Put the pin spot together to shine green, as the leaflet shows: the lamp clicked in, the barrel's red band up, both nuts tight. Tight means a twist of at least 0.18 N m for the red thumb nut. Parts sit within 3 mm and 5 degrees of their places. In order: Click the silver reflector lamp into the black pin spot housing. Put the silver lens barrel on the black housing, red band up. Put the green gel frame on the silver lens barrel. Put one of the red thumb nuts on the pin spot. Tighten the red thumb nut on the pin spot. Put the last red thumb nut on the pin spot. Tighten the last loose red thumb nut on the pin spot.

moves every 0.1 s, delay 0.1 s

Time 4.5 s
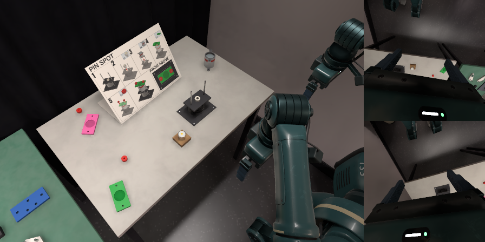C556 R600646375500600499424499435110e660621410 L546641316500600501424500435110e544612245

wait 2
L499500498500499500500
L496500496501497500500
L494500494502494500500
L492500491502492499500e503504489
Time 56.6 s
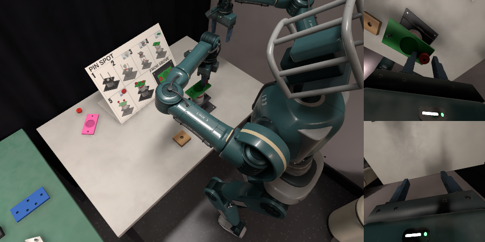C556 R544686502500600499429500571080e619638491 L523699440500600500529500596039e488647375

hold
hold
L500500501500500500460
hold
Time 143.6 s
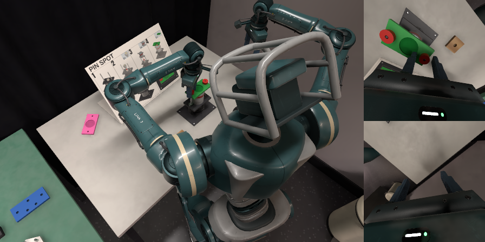C556 R575687476499600500474500596080e635638429 L508700425500600500473500404040e447654382

L500500500500441500500
L500500500500441500500
L500500500501441500500e500493499
L500500500501441501500
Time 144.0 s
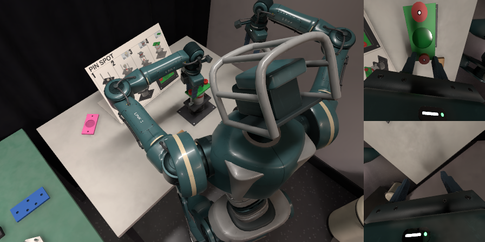C556 R575687476499600500474500596080e635638429 L508700425500600500564500423040e447652382

L500500500500441500500
L500500500500441500500
L499500500500441500500
L500500500500442500500
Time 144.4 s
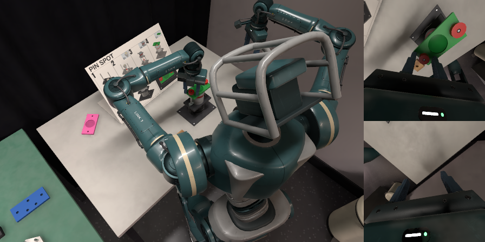C556 R575687476499600500474500596080e635638429 L508700425500600500600500500040e447650382

L500500500500441500500
L500500500500441500500e501491499
L500500500500441501500
L499500500500441501500
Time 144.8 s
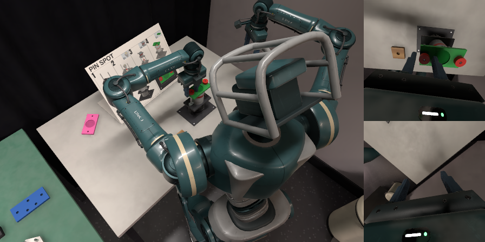C556 R575687476499600500474500596080e635638429 L508700425500600500565500576040e447647381

L500500500501441500500
L500500500501445500500
L500500500500466500500
hold
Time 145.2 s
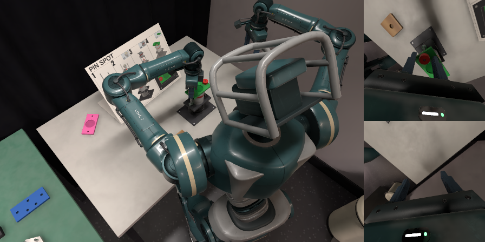C556 R575687476499600500474500596080e635638429 L508700425500600500489500599040e447645381

L500500500500498500500
hold
hold
L500500500500500500460
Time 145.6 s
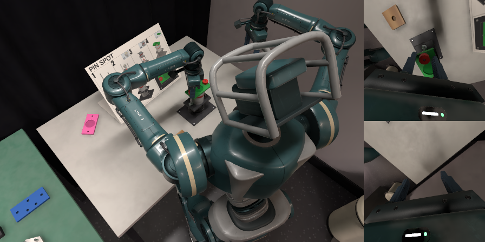C556 R575687476499600500474500596080e635638429 L508700425500600500484500599040e447645381

hold
hold
hold
L500500500500504500500
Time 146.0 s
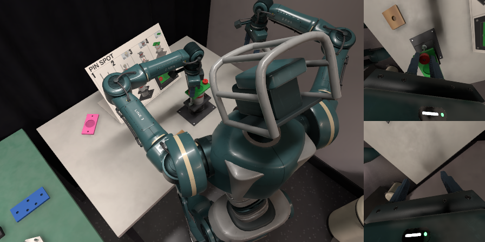C556 R575687476499600500474500596080e635638429 L508700425500600500484500599025e447645381

L500500500500523500500
L500500500500543500500
L500500500499552500500
L500500500499554500500
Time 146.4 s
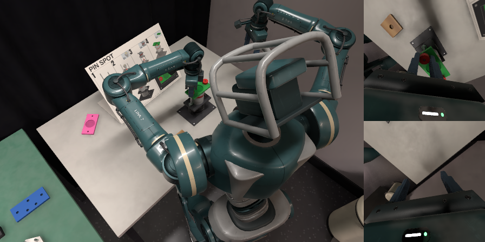C556 R575687476499600500474500596080e635638429 L508700425500600500526500596025e447647381

L500500500499554500500
L500500500499555500500
L500500500499554500500
L500500500500554500500
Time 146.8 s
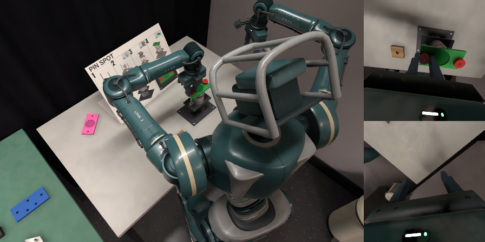C556 R575687476499600500474500596080e635638429 L508700425500600500588500548025e447650382

L500500500500555500500
L500500500500554500500
L500500500500553500500
L500500500499554500500e500500500
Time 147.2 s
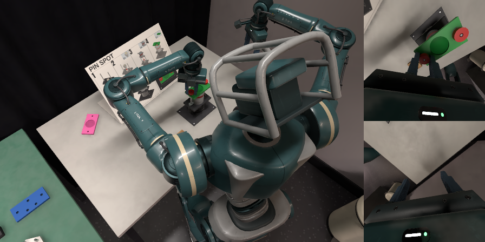C556 R575687476499600500474500596080e635638429 L508700425500600500596500471025e447652382

L500499500499555500500
L500499500500554500500
L500499500500554500500
L500499500499554500500
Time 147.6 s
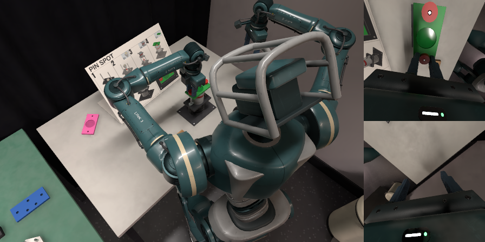C556 R575687476499600500474500596080e635638429 L508700425500600500545500411025e447653382

L500499500499555500500
L500499500499554500500
L500499500499554500500
L500499500499554500500
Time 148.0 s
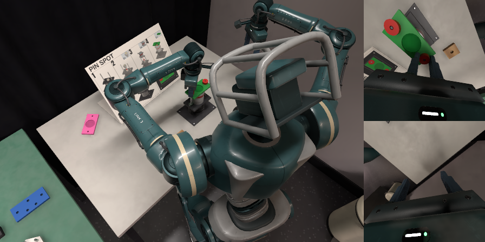C556 R575686476499600500474500596080e635638429 L508700425500600500466500406025e447654382

L500499500499554500500
L500499500499553500500
L500499500500548500500
L500499500500541500500
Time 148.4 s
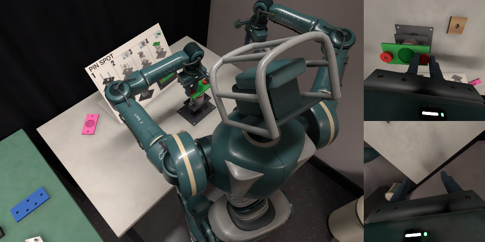C556 R575687476499600500474500596080e635638429 L508700425500600500410500457025e447656383

L500500500500531500500
L500500500499522500500
L500500500500515500500
L500500500500510500500
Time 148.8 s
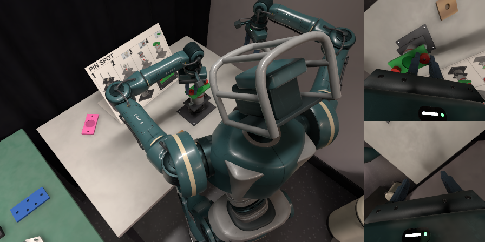C556 R575687476499600500474500596080e635638429 L508700425500600500400500497023e447657383

hold
hold
hold
L500500500500506500500
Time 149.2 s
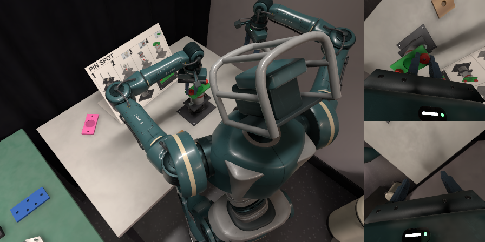C556 R575687476499600500474500596080e635638429 L508700425500600500400500502023e447657383

L500500500500511500500
L500500500500511500500
L500500499500509500500
L500500499500508500500
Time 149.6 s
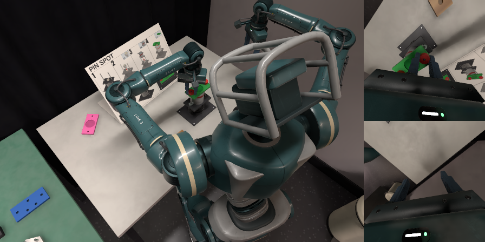C556 R575687476499600500474500596080e635638429 L508700425500600500401500514023e447657383

L500500499499506500500
L500500500499504500500
hold
L500500500500502500500
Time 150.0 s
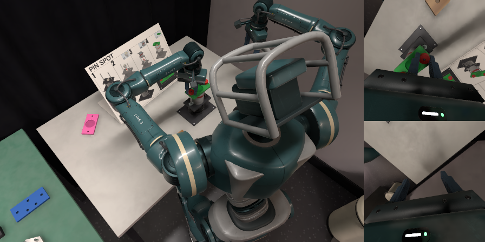C556 R575687476499600500474500596080e635638429 L508700425500600500402500519023e447657383

hold
L500500500500502500523
hold
hold
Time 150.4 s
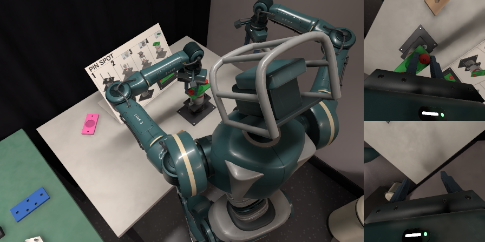C556 R575687476499600500474500596080e635638429 L508700425500600500402500521037e447657383

hold
hold
hold
L500491500
L500482499500499500500
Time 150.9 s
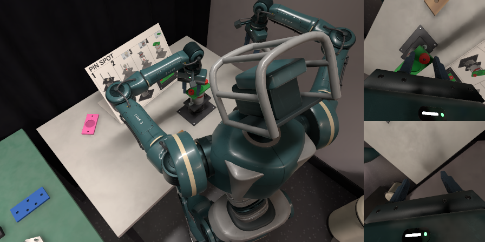C556 R575687476499600500474500596080e635638429 L508700425500600500402500521046e447656383

L496471496500496500500e498479496
L492465492500492500500e494468490
L487468487500487500500e489472485
L483476483500483500500e487481483
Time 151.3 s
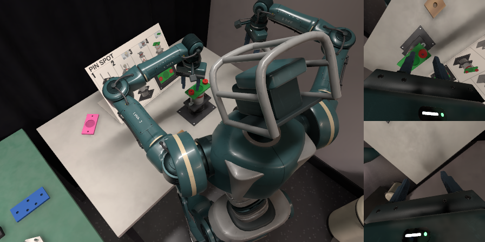C556 R575686476499600500474500596080e635638429 L505687423500600500401500513046e445646379

L481482481500481500500e484486480
L481485482500481501500e485482478
L484488485500484500500e488484480
L488490488500488500500
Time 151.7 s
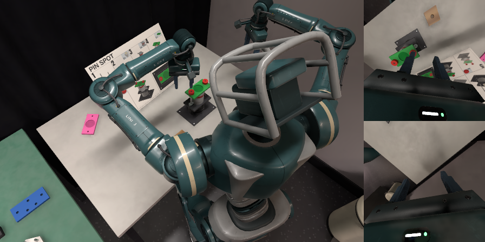C556 R575686476499600500474500596080e635638429 L498679415500600501401500486046e438639370

L494495494499494500500
hold
L500500500
L500500500500500500500
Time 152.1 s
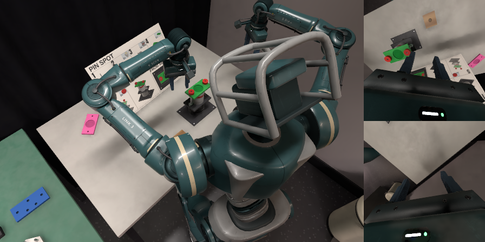C556 R575687476499600500474500596080e635638429 L496677413500600500403500478046e437638368

hold
L500500500
hold
hold
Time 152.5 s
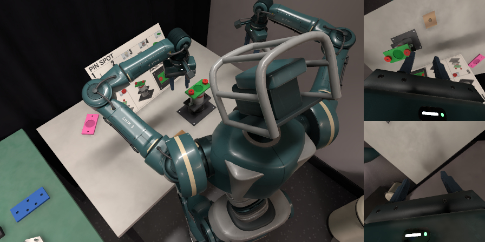C556 R575687476499600500474500596080e635638429 L495677413500600500403500478046e437638368

hold
hold
hold
hold
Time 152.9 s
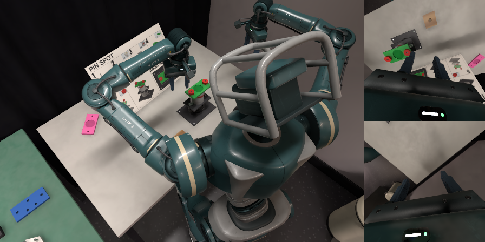C556 R575687476499600500474500596080e635638429 L495677413500600500403500478046e437638368

done
